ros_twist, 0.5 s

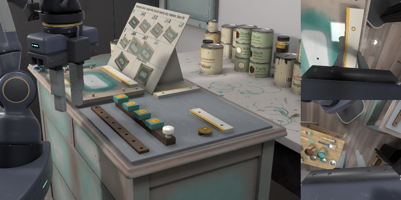R 352 -185 237, 0 0 -100, 50 86 0, 26. L 95 499 36, 0 1 -100, -81 -59 0, 35. Base. Camera 587 -814 480, -14 93 -35, 99 14 -1

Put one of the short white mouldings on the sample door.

right_twist: {linear: {x: 0.000, y: 0.001, z: 0.000}, angular: {x: 0.00, y: 0.00, z: 0.00}}
right_gripper: {position: 0.026}
left_twist: {linear: {x: 0.001, y: 0.001, z: 0.011}, angular: {x: 0.00, y: 0.00, z: 0.00}}
left_gripper: {position: 0.046}
cmd_vel: {linear: {x: 0.000, y: 0.000}, angular: {z: 0.000}}
